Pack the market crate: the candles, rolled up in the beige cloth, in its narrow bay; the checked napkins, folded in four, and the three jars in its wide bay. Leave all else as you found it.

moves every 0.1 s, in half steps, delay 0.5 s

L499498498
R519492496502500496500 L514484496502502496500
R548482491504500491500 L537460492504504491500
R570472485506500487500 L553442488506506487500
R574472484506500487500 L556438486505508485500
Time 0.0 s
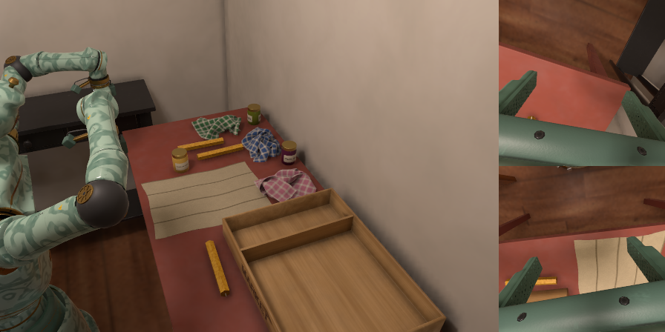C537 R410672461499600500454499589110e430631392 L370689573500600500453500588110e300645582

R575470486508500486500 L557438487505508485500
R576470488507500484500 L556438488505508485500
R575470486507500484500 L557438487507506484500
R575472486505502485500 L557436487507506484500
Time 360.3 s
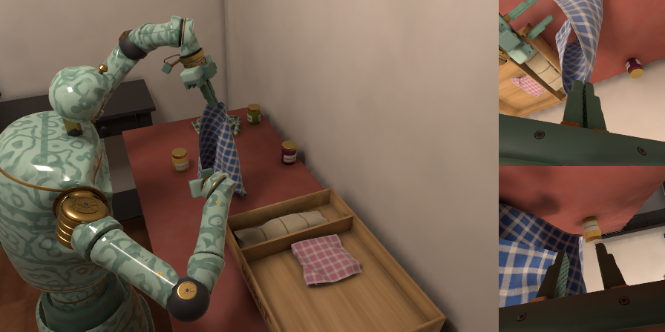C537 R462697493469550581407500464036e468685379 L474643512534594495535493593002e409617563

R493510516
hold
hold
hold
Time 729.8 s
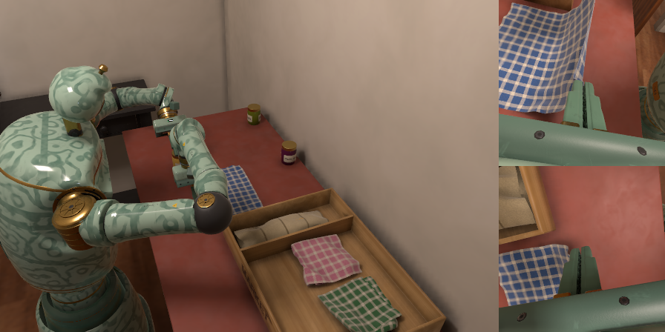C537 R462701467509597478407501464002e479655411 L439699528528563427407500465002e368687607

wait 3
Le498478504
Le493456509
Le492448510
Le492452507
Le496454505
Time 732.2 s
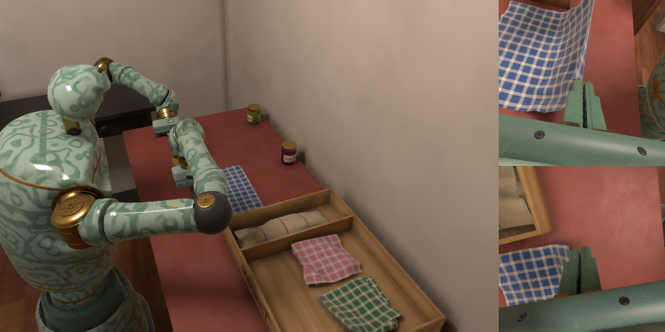C537 R462702468509597478407500464002e478655411 L439700528527563427406500465002e365658609

R541494518504500502500 L542500520
R541494518505500501500 L543500521
R542498517 L543502519
R547504517 L546504519
R548506518 L548506518
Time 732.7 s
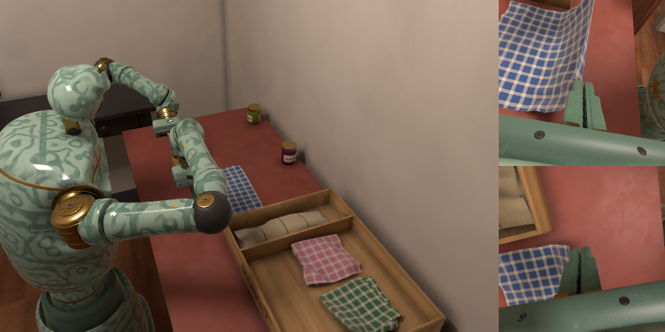C537 R464701468508597478407500464002e478654411 L441700529527563427406500465002e367658609

R548508518 L548508518
R548510518499500503500 L548512518500500500500
R547516517497500506500 L548514518499500503500
R547518517497500506500 L548516518
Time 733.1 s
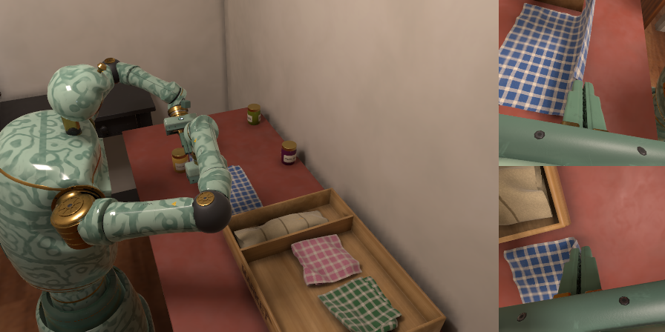C537 R473701472507598480407499464002e478654412 L450700533527563427406499465002e374659608

R545520518497500506500 L546518519499498505500e538520489
R542522517496500509500 L542524517497498506500e540532488
R540528516495500512500 L541528515497500506500e537536488
R539530514494500513500 L540530516499500505500e536536486
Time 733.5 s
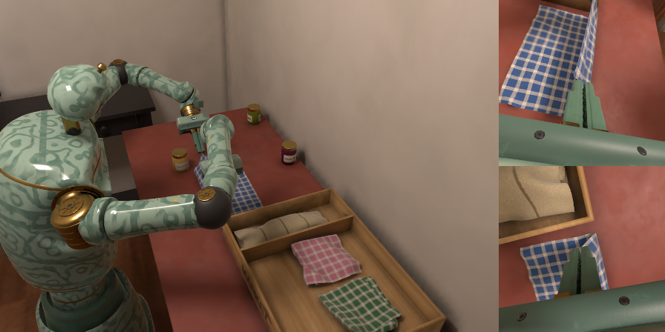C537 R484703476505598480407497465002e479654416 L461702537526563427406499465002e382660606

R536528514495500512500 L537528516499498505500e533532485
R521516508 L521518508e520520491
R508506502
R499498498500500500500
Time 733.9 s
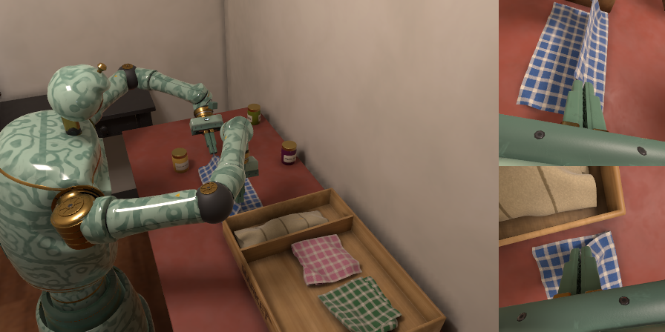C537 R492707479500597477407491465002e479655420 L469706540524563426406495465002e388664604

R497498499
L500500500
hold
hold
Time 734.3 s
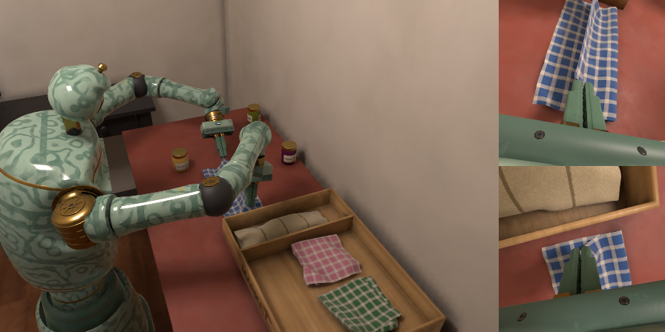C537 R499713482491596474408483465002e479658428 L476712543522562425407491465002e394670601

R508510502499500505500 L506510503499500503500e512514493
R517524506495500512500 L518522508497500506500e522530487
R524532509494500513500 L524532509498500508500e527538482
R523530507495500512500 L522532510497500506500e525536483
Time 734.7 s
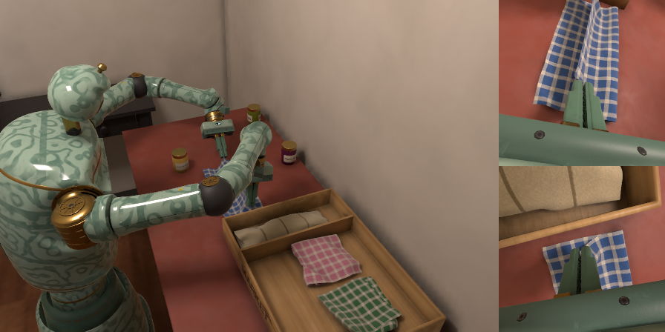C537 R499713482491596474408483465002e479658428 L476712543523562425407492465002e394670601

R517522506496498509500 L517524506499500505500e520528483
R512520505496500509500 L512520505499500505500e517522485
R512518505496500509500 L512518505e515518486
R509518504495500507500 L509518504499500503500e516516488
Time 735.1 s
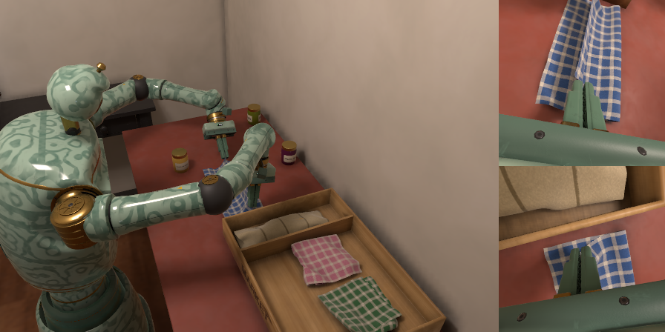C537 R502716483486595473409477466002e478660434 L479715544521562424407488465002e398675599

R505510501498500504500 L505510501499500503500e508510493
hold
hold
R500498500
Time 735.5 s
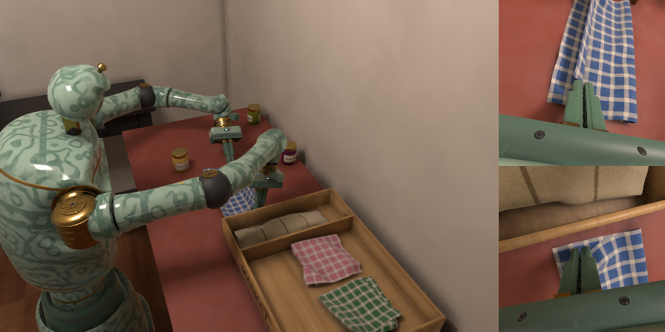C537 R505721484478593470411469466002e476663443 L482720545518562423408484466002e402680596

hold
L500500500
R499500498500500500520 L500500500500500500520
hold
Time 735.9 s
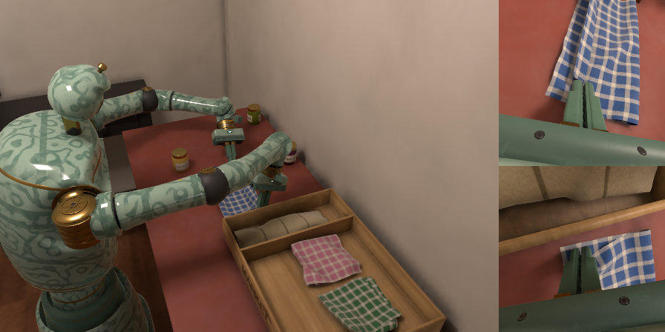C537 R507723485476592469412466467002e475665445 L484722545517562423408482466002e403682595

R500502500 L500500500e499508498
L500500500e501512497
R498502501 Le501512497
R501502502 L505500501
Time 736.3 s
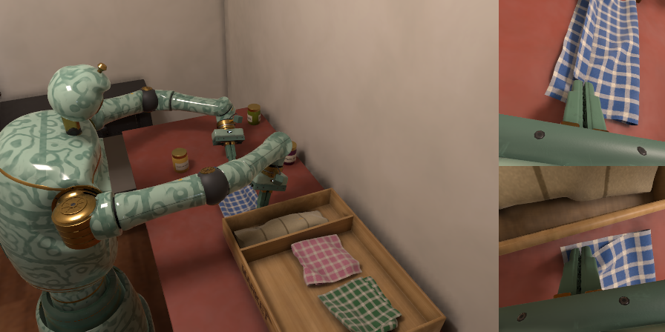C537 R507723485476592469412466467002e475665446 L484722545517562423408482466002e403682595

R505500501 L511498503
R514494504 L518494508e517504485
R517488506 L524488514e521506481
R517482509501500497500 L523484516e520502483
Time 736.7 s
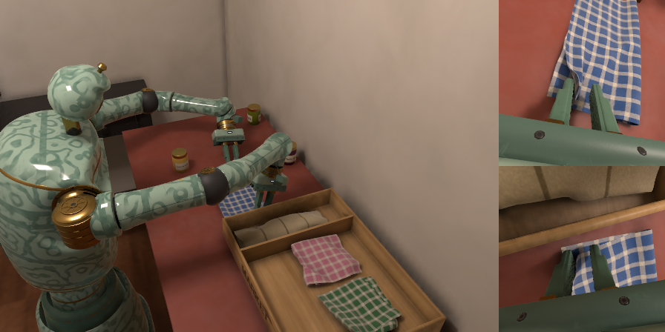C537 R507724485476592469412466467022e475665446 L484723546517562423408482466022e403684594

R516480507501500495500 L520482514501500497500e516494488
R515480505502500492500 L517478513502500496500e513492490
R514478504502498492500 L515474514501500495500e509494492
R511470503505500488500 L507470517503498494500e500496500
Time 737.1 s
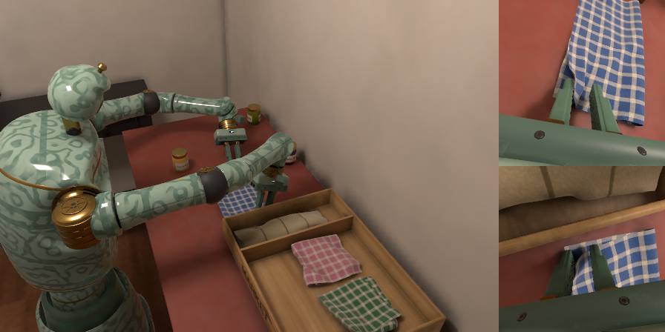C537 R508724485476592469412466467022e474665449 L486723547517562423408482466022e405684593

R506462503506500483500 L498462517504498491500e488492512
R504454502508500479500 L492456518506500490500
R501456502509500481500 L491458517504500491500
R503472501506500487500 L495472512501500495500
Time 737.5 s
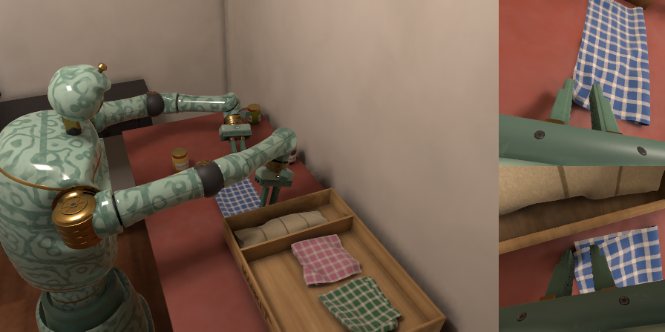C537 R512720487479593470411469466022e472664453 L491718550518562423407484466022e409683589

L498490504501500497500
hold
hold
R485496506504486502540
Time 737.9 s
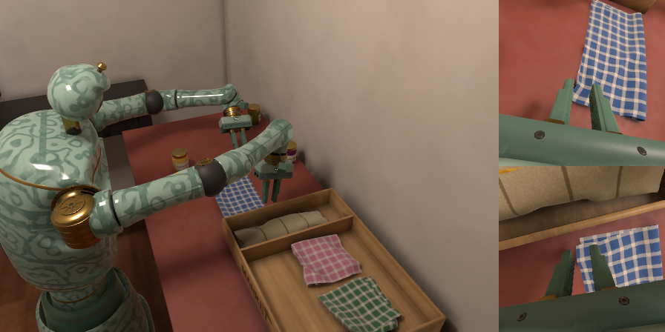C537 R514712488491596474408482465022e475657443 L491711554522563425407491465022e407681592

R471494514506474503500
R466492517507468505500
R467494519507468505500
R467494519507466505500
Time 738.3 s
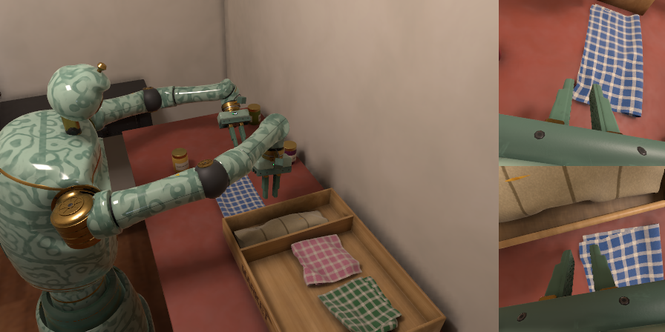C537 R514710488495597476407486465022e475656442 L491709555523563426407493465022e406680592

R465494520507466505500
R466494517507468505500
R466494517507468505500
R467494519507468505500
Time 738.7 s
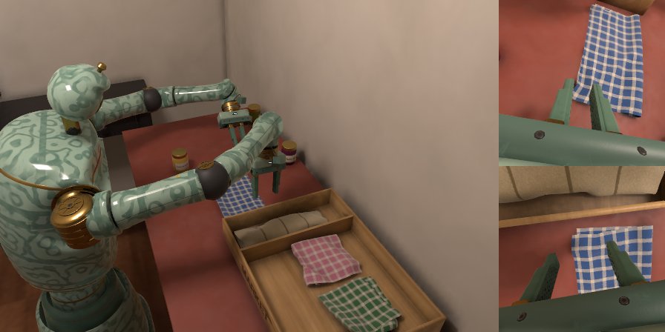C537 R509709491497598479415486449062e476655438 L491709555523563426407493465022e406680592

R467494519507468505500
R466494517507468505500
R466494517507468505500
R468502516506466503500
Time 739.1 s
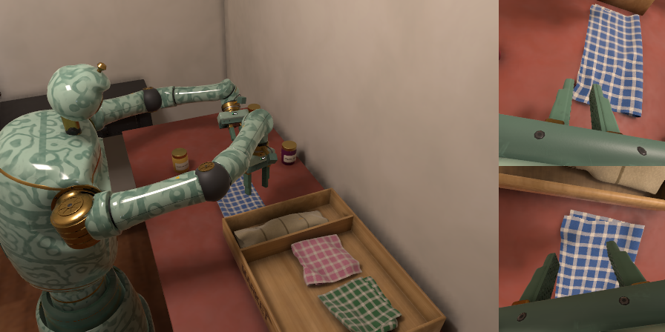C537 R503708494498599483429487431062e476654437 L491709555523562425407493465022e406680592

R470510515505464504500
R470516515504462502500
R471516517505462501500
R470514515505464501500
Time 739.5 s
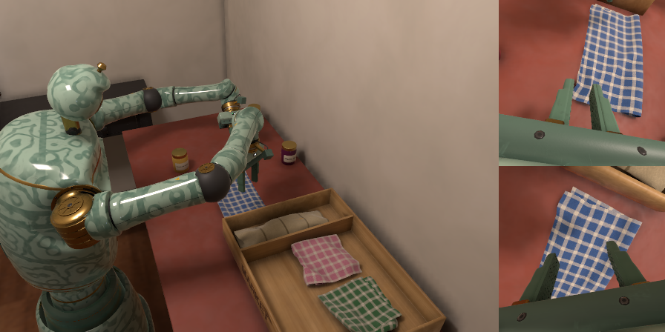C537 R496707499499599489449490414062e477654435 L491709555523563425407493465022e406680592

R470514515505464501500
R468514516505464501500
R468514516504464502500
R470514515504464502500
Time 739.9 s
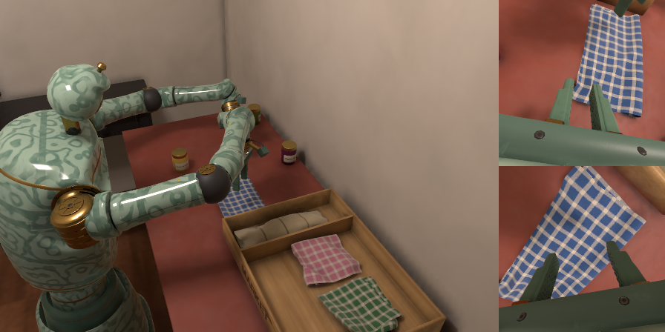C537 R490709502500600492474492404062e477655435 L491709555523563426407493465022e406681592

R471516514505462501500
R470516515505462501500
R471514514504466500500
R480508509503478501500
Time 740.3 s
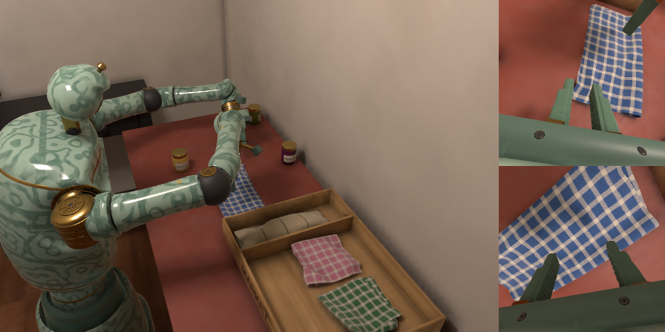C537 R483712506501600496500496400062e477657436 L491709555523563426407493465022e406680592

Re501510502
hold
hold
R499510498
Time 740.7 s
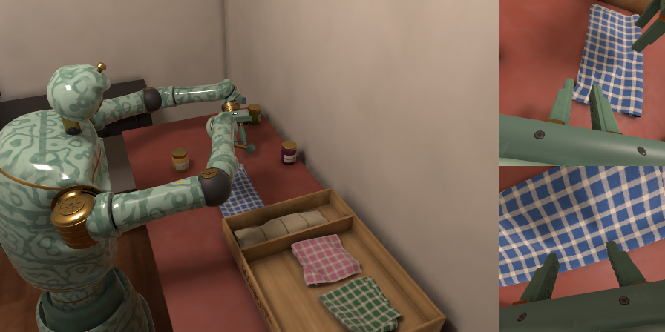C537 R478716509500600499526499404062e477659437 L491709555523563426407493465022e406680592

R497522499
R497530499
R497530499
R499524498
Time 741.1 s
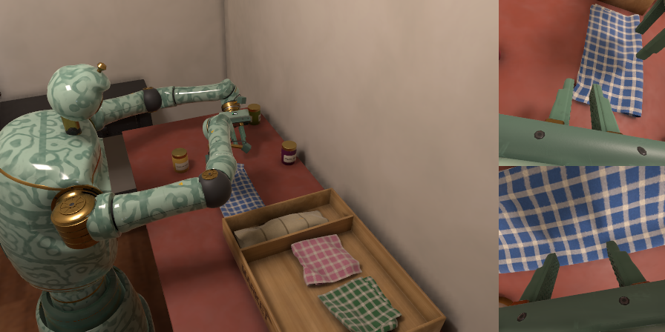C537 R476716510500600500533500405062e477660437 L491709555523563426407493465022e406681592

R499518498
R499514498
R499512498
R500512500
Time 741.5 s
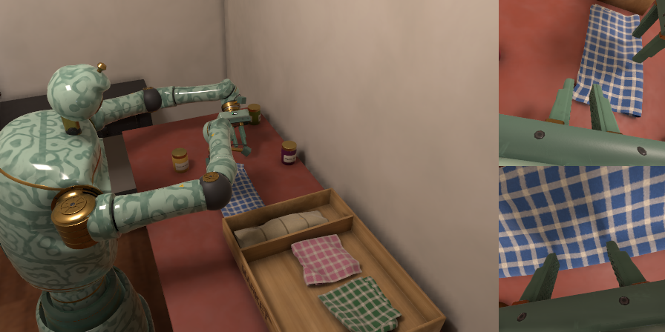C537 R476721510500600500532500405062e477663438 L491709555523563426407493465022e406681592

R498512501
R497508499
hold
hold
